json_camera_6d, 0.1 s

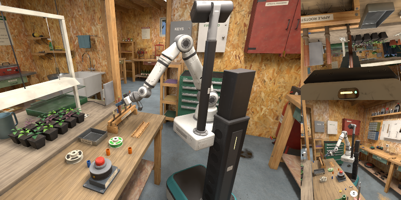R -224 30 1080, -84 35 41, -31 31 -90, 10. Base. Camera 1401, -1 -94 -35
{"arm": {"position": [-0.224, 0.030, 1.080], "rotation": [0.443, 0.883, 0.152, -0.307, 0.309, -0.900], "gripper": 0.010}, "base": [0.000, 0.000, 0.000]}

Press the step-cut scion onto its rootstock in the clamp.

{"arm": {"position": [-0.251, 0.017, 1.085], "rotation": [0.356, 0.911, 0.210, -0.354, 0.339, -0.872], "gripper": 0.000}, "base": [0.000, 0.000, 0.000]}
